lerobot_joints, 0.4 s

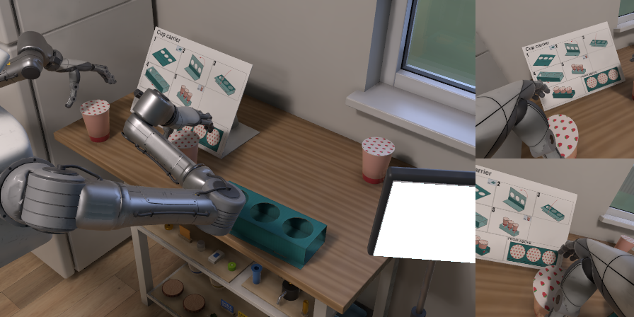R joints 59 24 -65 110 22 -89 103, 633 77 125, 11 33 -94, 98 -18 5, 104, tips 7 -27 125, 25 128 124, 7 129 125, -11 130 120. L joints 4 64 2 131 56 -69 53, 545 393 160, 9 -34 -94, -99 -12 -5, 104, tips 6 32 119, 25 -134 120, 6 -134 121, -11 -135 116. Torso joints 691. Base. Camera -255 -1077 1108, 56 58 -59, 72 -70 0
{"right_j1.pos": 58.7, "right_j2.pos": 23.7, "right_j3.pos": -64.7, "right_j4.pos": 110.3, "right_j5.pos": 21.6, "right_j6.pos": -89.3, "right_j7.pos": 102.8, "right_grip.pos": 100, "right_thumb_x.pos": 6.7, "right_thumb_y.pos": -27.2, "right_thumb_z.pos": 125.1, "right_index_x.pos": 24.8, "right_index_y.pos": 128.4, "right_index_z.pos": 124.1, "right_middle_x.pos": 6.6, "right_middle_y.pos": 128.9, "right_middle_z.pos": 124.5, "right_ring_x.pos": -11.5, "right_ring_y.pos": 130.0, "right_ring_z.pos": 120.5, "left_j1.pos": 3.7, "left_j2.pos": 64.4, "left_j3.pos": 1.8, "left_j4.pos": 131.0, "left_j5.pos": 56.5, "left_j6.pos": -69.5, "left_j7.pos": 52.7, "left_grip.pos": 100, "left_thumb_x.pos": 6.4, "left_thumb_y.pos": 32.2, "left_thumb_z.pos": 119.4, "left_index_x.pos": 24.8, "left_index_y.pos": -134.2, "left_index_z.pos": 119.5, "left_middle_x.pos": 6.3, "left_middle_y.pos": -134.4, "left_middle_z.pos": 120.5, "left_ring_x.pos": -11.1, "left_ring_y.pos": -135.3, "left_ring_z.pos": 116.0, "t1.pos": 691.2, "forward.pos": 0.0, "left.pos": 0.0, "turn_left.pos": 0.0}

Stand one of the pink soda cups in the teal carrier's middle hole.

{"right_j1.pos": 57.2, "right_j2.pos": 23.7, "right_j3.pos": -66.8, "right_j4.pos": 108.8, "right_j5.pos": 19.5, "right_j6.pos": -86.8, "right_j7.pos": 103.6, "right_grip.pos": 100, "right_thumb_x.pos": 6.4, "right_thumb_y.pos": -25.2, "right_thumb_z.pos": 125.8, "right_index_x.pos": 24.8, "right_index_y.pos": 120.1, "right_index_z.pos": 130.1, "right_middle_x.pos": 6.6, "right_middle_y.pos": 120.9, "right_middle_z.pos": 130.5, "right_ring_x.pos": -11.4, "right_ring_y.pos": 121.3, "right_ring_z.pos": 127.1, "left_j1.pos": 3.7, "left_j2.pos": 64.5, "left_j3.pos": 1.8, "left_j4.pos": 131.0, "left_j5.pos": 56.5, "left_j6.pos": -69.5, "left_j7.pos": 52.7, "left_grip.pos": 100, "left_thumb_x.pos": 6.4, "left_thumb_y.pos": 33.0, "left_thumb_z.pos": 118.7, "left_index_x.pos": 24.8, "left_index_y.pos": -134.6, "left_index_z.pos": 119.5, "left_middle_x.pos": 6.3, "left_middle_y.pos": -134.8, "left_middle_z.pos": 120.5, "left_ring_x.pos": -11.1, "left_ring_y.pos": -135.3, "left_ring_z.pos": 116.2, "t1.pos": 690.8, "forward.pos": -0.1, "left.pos": 0.0, "turn_left.pos": 0.0}
